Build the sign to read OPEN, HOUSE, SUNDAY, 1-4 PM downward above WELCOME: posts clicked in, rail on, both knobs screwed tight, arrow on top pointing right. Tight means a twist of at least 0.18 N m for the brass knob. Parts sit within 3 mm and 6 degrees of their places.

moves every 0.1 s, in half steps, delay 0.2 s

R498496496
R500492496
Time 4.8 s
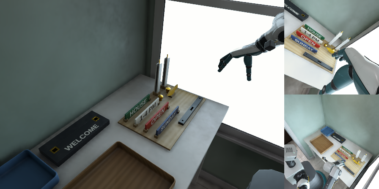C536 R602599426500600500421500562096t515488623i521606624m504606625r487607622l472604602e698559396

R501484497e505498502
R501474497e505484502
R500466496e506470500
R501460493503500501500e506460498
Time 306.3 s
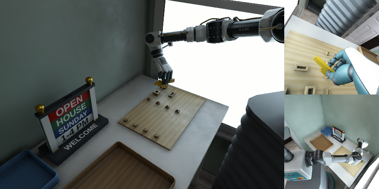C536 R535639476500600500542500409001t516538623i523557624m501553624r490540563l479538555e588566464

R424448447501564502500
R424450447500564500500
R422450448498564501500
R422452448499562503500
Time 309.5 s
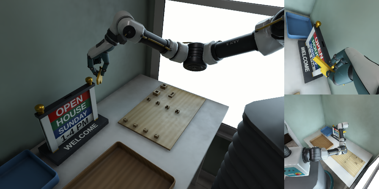C536 R463601426499600500402499481001t516538623i523557624m501553624r490540563l479538555e560584431

hold
hold
hold
R502492499
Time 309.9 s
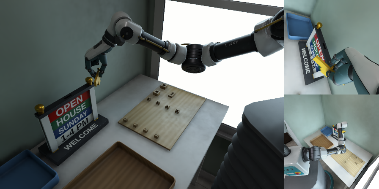C536 R462602424500600500402500481001t516538623i523557624m501553624r490540563l479538555e559585429

R491468489500506500500
R478446479500512500500
R464448471500522500500
R451466466501530502500
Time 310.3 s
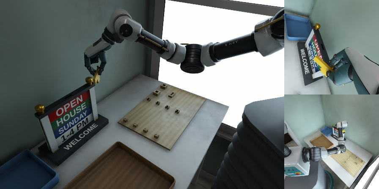C536 R460596423499600500401499485001t516538623i523557624m501553624r490540563l479538555e555584425

R448484463499534503500
R448496463499534503500
R449506465501534502500
R450512467501534502500
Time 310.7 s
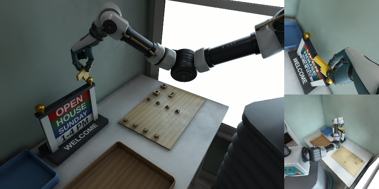C536 R448592415498600499400498509001t516538623i523557624m501553624r490540563l479538555e543583407

R450522467501534502500
R454532467502532504500
R465538473502524504500
R480538482501514502500
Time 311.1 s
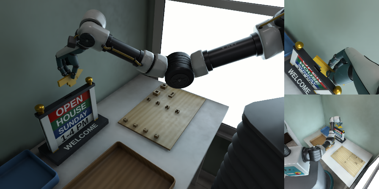C536 R437597409497600499406498533001t516538623i523557624m501553624r490540563l479538555e536578391

R492524492501508502500
hold
hold
hold
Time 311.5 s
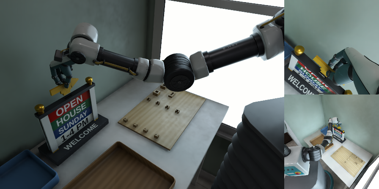C536 R433603406496600500408497540001t516538623i523557624m501553624r490540563l479538555e535577388

R508498499506500515500
R513500499511500528500
R520506496512500534500
R521506493512498534500
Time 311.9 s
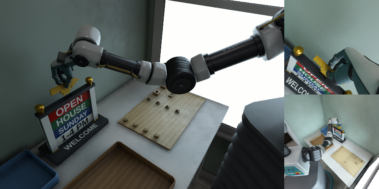C536 R434603407489599503409489540001t516538623i523557624m501553624r490540563l479538555e536580388

R520510492512498534500
R516508491511498532500
R510510494506498519500
R506508498
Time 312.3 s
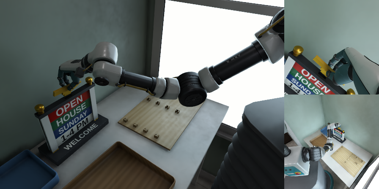C536 R437605406465593511415463537001t516538623i523557624m501553624r490540563l479538555e548595391

R504506498
R502504499
R504502500502500499500
R504500500506502498500
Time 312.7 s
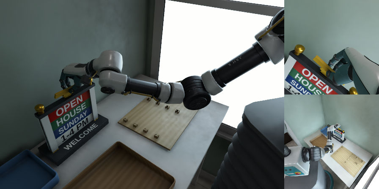C536 R437608405460591512416458535001t516538623i523557624m501553624r490540563l479538555e553600391

R503500497510504494500
R499500492513506490500
R501502491510506494500
R502500495502502495500
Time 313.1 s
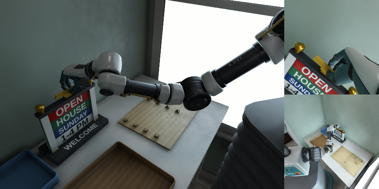C536 R437608405464591519416459535001t516538623i523557624m501553624r490540563l479538555e551599388

R501498502493500488500
R494496507485500478500
R488498507482500471500
R486500508481500469500
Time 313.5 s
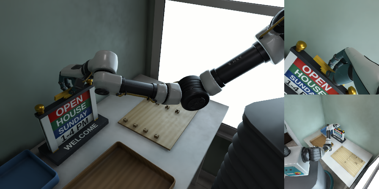C536 R437608405470594518413466537001t517538623i523557624m501552624r490540563l479538555e550597387

R486504508480500472500
R488508507482500473500
R493514505489500483500
R496516502
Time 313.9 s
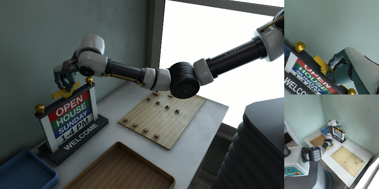C536 R434607407493600502409493540001t517538623i523556624m501552623r490540563l479538555e537581388

R500518500
hold
hold
R501496497
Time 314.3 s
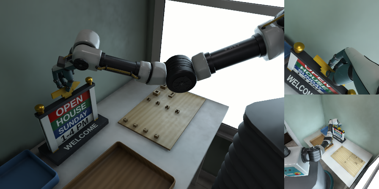C536 R434607407495600500408495540001t517538623i523556624m501552623r490540563l479538555e536579388

R503476497
R501474497501500502500
hold
hold
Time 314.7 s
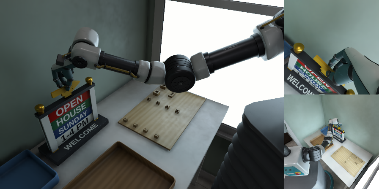C536 R433605407496600500408496540001t517538623i523556624m501552623r490540563l479538555e535579388

hold
hold
hold
hold
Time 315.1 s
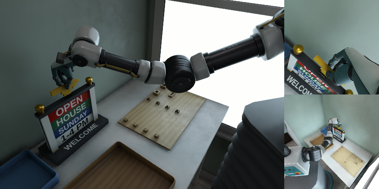C536 R434604407495600500408495540001t517538623i523556624m501552623r490540563l479538555e536579388

R502496499
hold
hold
R505496496509496505500
R508498492518494512500
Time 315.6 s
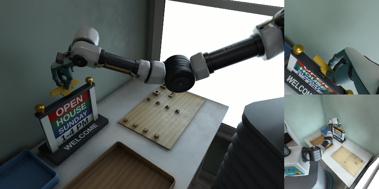C536 R433605407495600500408495540001t517538623i523556624m501552623r490540563l479538555e536579388

R513502488522496517500
R514502488526500522500
R514504486527502524500
R514506486524502522500
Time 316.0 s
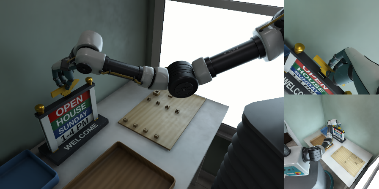C536 R434605406486598513409482536001t517538623i523556624m501552623r490540563l479538555e541588386

R510506492514502514500
R505508496
R502504499
R504506498
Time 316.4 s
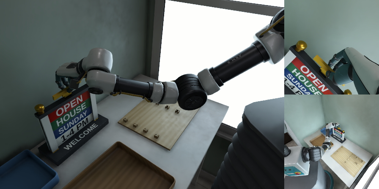C536 R436607405474593527412465534001t517538623i523556624m501552623r490540563l479538555e547594384

R503502497499498503500
R502502495497498503500
R504504500492496506500
R506504504486494508500
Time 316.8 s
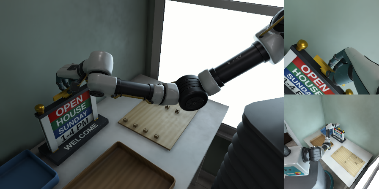C536 R436608404472592526413464533001t517538623i523556624m501552623r490540563l479538555e547595384

R508504503490494506500
R506504500494498500500
R498502501490500487500
R492500506484500476500
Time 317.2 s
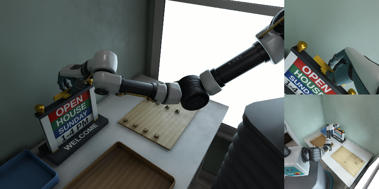C536 R437608405467593519413463533001t517538623i523556624m501552623r490540563l479538555e550597388

R489502509480500472500
R487504510479500470500
R487508510481500469500
R489512509482500473500
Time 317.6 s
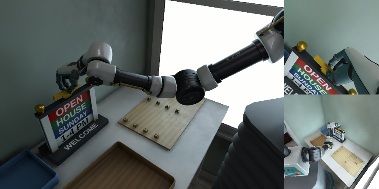C536 R435608406480597510409477536001t517538623i523556624m502551623r490540563l479538555e544591388

R495514504488500481500
hold
hold
R502494499
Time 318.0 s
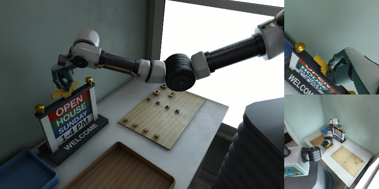C536 R433607407497600498407498537001t517538623i523556624m502551623r490540563l479538555e535578389

R502478499500500500500
R502476499
hold
R506490498
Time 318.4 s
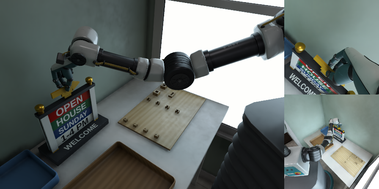C536 R433605407498600497407499537001t517538623i523556624m501551623r490540563l479538555e534577389

hold
R503494497503500501500
R507498495509498507500
R510500494519498514500
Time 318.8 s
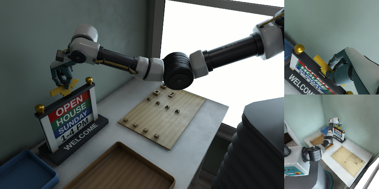C536 R433604407497600497407498537001t517538623i523556624m501551623r490540563l479538555e535577389

R513504490525498518500
R514502486526500522500
R515502485527502524500
R514504488524502522500
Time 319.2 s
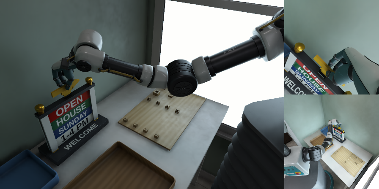C536 R434605406487598511408484535001t517538623i523556624m501551623r490540563l479538555e541587387

R510506492517502515500
R505506496
R502506499
R502506499
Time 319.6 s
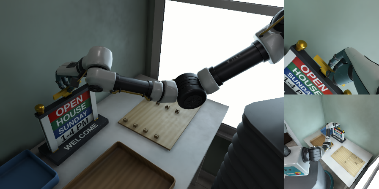C536 R436606405475593526411467532001t517538623i523556624m501551623r490540563l479538555e546594385

R503502497498500501500
R502504495494498502500
R504504498490494506500
R506506504486492508500
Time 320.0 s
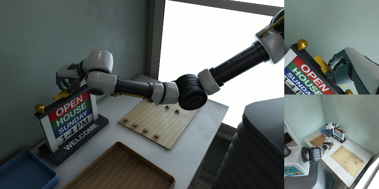C536 R436608405474593525412466533001t517538623i523556624m502551623r490540563l479538555e547594385

R508504503490496506500
R506504500494498500500
R498502501490500487500
R492500506484500476500
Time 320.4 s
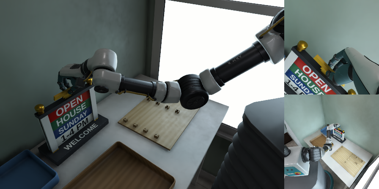C536 R436608405468593518412464532001t517538623i523556624m502551623r490540563l479538555e549597388

R489502509482500471500
R489506509481500469500
R487510510481500469500
R489512509482500471500
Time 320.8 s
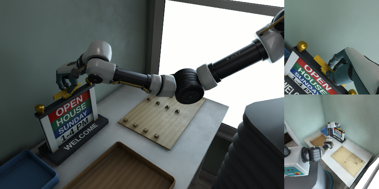C536 R435608406481598509408479534001t517538623i523556624m502551623r490540563l479538555e543590389

R496514506488500481500
hold
hold
hold
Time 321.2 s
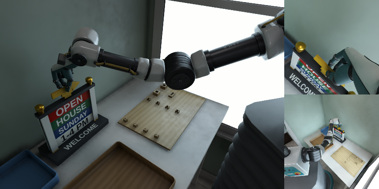C536 R433607407498600496407500536001t518538623i523556624m502551623r490540563l479538555e534576389

R502494499
R502478499500500500500
R499476498
R504484498
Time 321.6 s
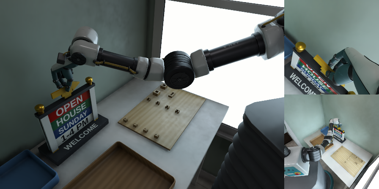C536 R433607407499600496407501536001t518538623i523556624m502551623r490540563l479538555e534576389

hold
hold
hold
hold
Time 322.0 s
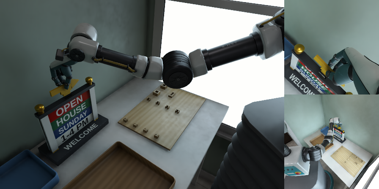C536 R433605408499600496407500536001t518538623i523556624m502551623r490540563l479538555e534576389

R506496493509498507500
R511498489521498515500
R514500488525500520500
R516500487527500524500
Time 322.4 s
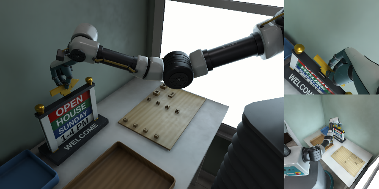C536 R433605407495600501406495535001t518538623i523556624m502551623r490540563l479538555e537580388

R515504485527502524500
R514508488526502522500
R510506492516502513500
R505506496
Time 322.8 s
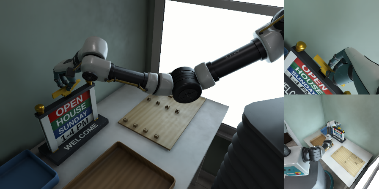C536 R435606405479596521409473532001t518538623i523556624m502551623r490540563l479538555e545592385

R501506497501500502500
R502506499
R503502497498500501500
R503502497496498502500
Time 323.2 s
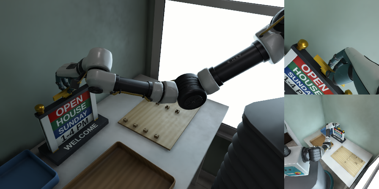C536 R436608405475593526411468531001t517538623i523556624m502551623r490540563l479538555e546594385

R504504500490494506500
R506504504486492508500
R507504501490496506500
R506504500494498500500
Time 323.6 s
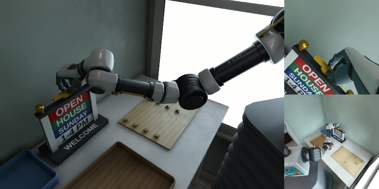C536 R436608405471594520411466531001t517538623i523556624m502551623r490540563l479538555e548596388

R500502500490500487500
R493500505484500476500
R488502507482500471500
R489504509481500469500
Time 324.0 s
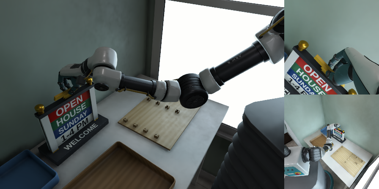C536 R436608405475596513410472532001t518538624i523556624m502551623r490540563l479538555e545592389

R487508510479500470500
R489512509482500471500
R495514504488498481500
hold
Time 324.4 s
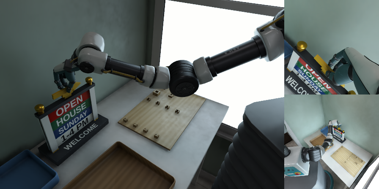C536 R434607407494600499406495534001t518537624i523556624m502551623r490540563l479538555e535578389

R504514498498500496500
hold
hold
R504494498
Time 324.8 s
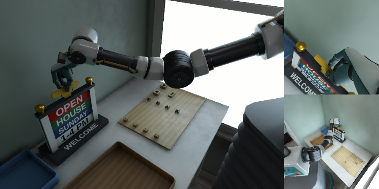C536 R433607407500600495406501534001t518537624i523556624m502551623r490540563l479538555e534575389

R502478499500500500500
R500476500
R503482497
hold
